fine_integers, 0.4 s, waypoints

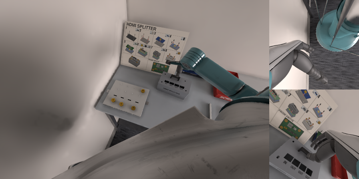R 374 -453 987, 0 0 -100, 62 -78 0, 24, tips 16 27 124, 22 66 126, 4 66 125. L -22 256 644, -71 0 -70, -70 3 71, 96, tips 15 12 123, 21 -106 124, 4 -106 125. Base. Head -26 57. Camera 95 -30 1479, 49 -23 -84, -43 -90 0
37359,-45302,98690,-29650,-10320,41,2391,1560,2726,12424,2154,6637,12580,422,6596,12485,-2234,25650,64414,17280,-17755,-7190,9600,1513,1198,12310,2121,-10568,12423,408,-10622,12529,0,0,0,-4453,10011

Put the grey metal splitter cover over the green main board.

37377,-45345,95552,-29657,-10320,21,2419,1571,2735,12425,2157,6631,12582,423,6652,12499,-2237,25651,64412,17279,-17755,-7190,9600,1512,1196,12310,2121,-10564,12425,408,-10618,12530,12,-7,4,-4427,10012
